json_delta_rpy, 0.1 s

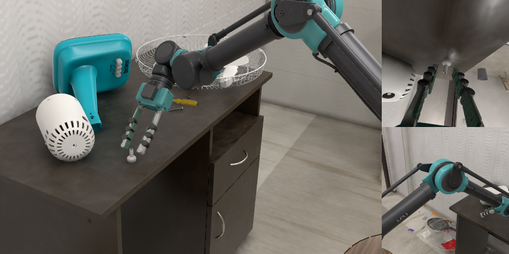R 965 -142 41, 0 71 -70, -100 0 0, 36. Camera 266 836 712, 43 -78 -46, -87 -49 3

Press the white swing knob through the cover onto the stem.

{"arm": {"position": {"x": 0.0, "y": 1.4, "z": -1.6}}}
